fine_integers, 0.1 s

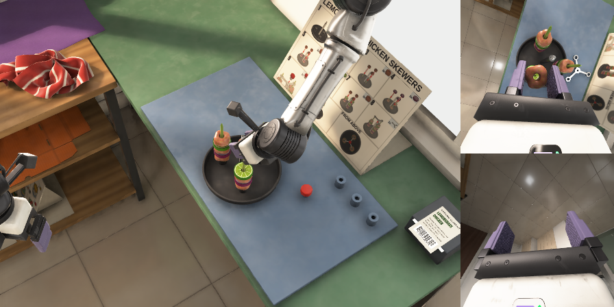R 598 19 396, 0 0 -100, 0 100 0, 94. L 244 382 231, -42 -49 -77, -76 65 0, 39. Base. Camera 917 436 1219, -54 -7 -84, -13 99 0
59792,1948,39561,1,-31415,-6,9400,24424,38165,23059,10417,-22527,3766,3933,0,0,0

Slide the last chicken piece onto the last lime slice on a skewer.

59764,1954,39580,1,-31414,-6,9400,24425,38163,22260,10402,-22542,3750,3312,-1,-4,0
